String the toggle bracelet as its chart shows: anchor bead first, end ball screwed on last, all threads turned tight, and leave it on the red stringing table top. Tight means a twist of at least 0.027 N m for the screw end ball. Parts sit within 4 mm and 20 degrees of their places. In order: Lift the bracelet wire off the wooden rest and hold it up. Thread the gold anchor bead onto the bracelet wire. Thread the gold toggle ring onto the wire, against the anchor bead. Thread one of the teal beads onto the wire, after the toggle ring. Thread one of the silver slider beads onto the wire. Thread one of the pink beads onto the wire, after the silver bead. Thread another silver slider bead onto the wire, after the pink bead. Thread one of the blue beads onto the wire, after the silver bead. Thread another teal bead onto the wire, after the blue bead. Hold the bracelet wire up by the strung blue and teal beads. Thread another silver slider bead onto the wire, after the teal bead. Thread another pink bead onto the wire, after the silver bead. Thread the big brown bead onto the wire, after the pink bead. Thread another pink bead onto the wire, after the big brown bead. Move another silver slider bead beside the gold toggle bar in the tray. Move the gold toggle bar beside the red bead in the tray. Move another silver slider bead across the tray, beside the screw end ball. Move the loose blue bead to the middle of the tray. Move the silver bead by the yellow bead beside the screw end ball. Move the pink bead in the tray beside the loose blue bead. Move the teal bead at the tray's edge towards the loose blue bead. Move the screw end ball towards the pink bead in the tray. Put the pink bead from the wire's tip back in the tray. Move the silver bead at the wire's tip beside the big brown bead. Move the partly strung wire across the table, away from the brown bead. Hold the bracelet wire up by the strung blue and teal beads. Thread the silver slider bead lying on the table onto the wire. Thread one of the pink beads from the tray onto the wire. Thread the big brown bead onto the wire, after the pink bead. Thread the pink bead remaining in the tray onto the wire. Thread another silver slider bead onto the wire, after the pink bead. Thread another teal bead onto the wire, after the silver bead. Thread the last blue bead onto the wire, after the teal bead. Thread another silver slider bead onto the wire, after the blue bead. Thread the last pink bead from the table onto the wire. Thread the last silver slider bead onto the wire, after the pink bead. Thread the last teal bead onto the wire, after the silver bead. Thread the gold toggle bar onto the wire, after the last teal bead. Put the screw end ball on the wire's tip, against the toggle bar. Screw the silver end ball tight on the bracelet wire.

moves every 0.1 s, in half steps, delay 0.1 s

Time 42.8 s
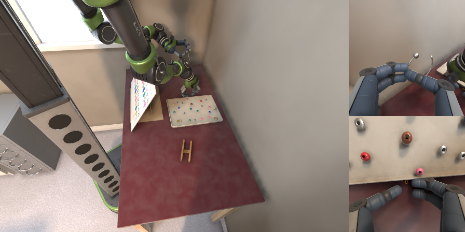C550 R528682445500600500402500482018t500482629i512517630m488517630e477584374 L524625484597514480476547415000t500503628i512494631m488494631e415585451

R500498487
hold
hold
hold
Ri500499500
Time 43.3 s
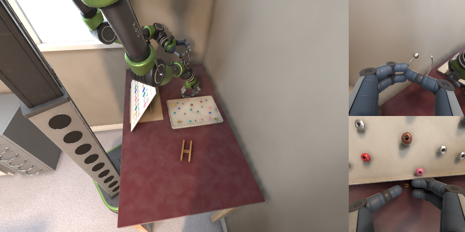C550 R528682443500600500402500482018t500482629i512517630m488517630e477584372 L524625484597514480476547415000t500503628i512494631m488494631e415585451

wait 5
R500498496
hold
hold
hold
hold
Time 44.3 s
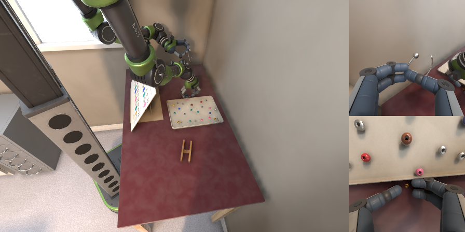C550 R528682443500600500402500482018t500482629i512517631m488517630e477585372 L524625484597514480476547415000t500503628i512494631m488494631e415585451

hold
hold
hold
hold
hold
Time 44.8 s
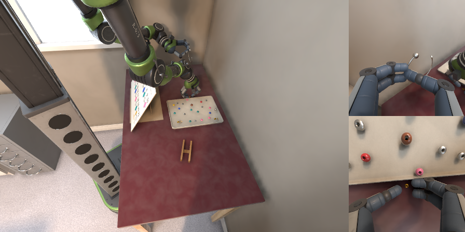C550 R528682443500600500402500482018t500482629i512517631m488517630e477585372 L524625484597514480476547415000t500503628i512494631m488494631e415585451

hold
hold
hold
Ri500500501
hold
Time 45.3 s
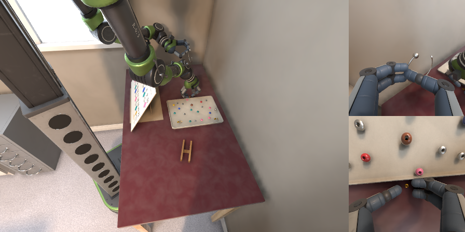C550 R528682443500600500402500482018t500482629i512517631m488517630e477585372 L524625484597514480476547415000t500503628i512494631m488494631e415585451

hold
hold
Ri500500499
hold
R498500499t500501500i500498499
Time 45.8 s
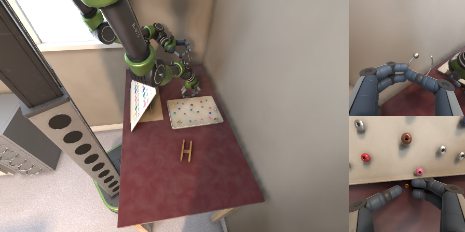C550 R528682443500600500402500482018t500482629i512517631m488517630e477585372 L524625484597514480476547415000t500503628i512494631m488494631e415585451

R497500503t500502499i500497499m500499500
R498500506
R498502506
R499504504t500501500m500499500
hold
